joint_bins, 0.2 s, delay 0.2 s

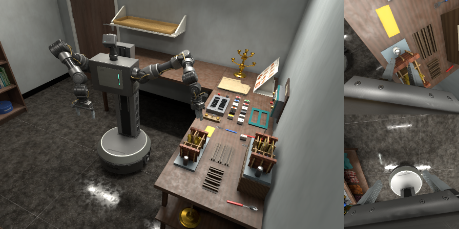R joints 133 -4 -134 110 -34 27 -159, 456 -35 93, 0 0 -100, 0 -100 0, 110. L joints 8 123 -24 89 -67 16 -141, 322 766 189, 12 28 -95, 73 62 28, 34. Torso joints 584. Base. Camera 1532 863 1063, -79 -19 -58, -27 96 6

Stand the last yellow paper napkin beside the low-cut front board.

128 128 128 128 128 128 128 255 175 118 75 101 140 159 124 79 128 128 128 128
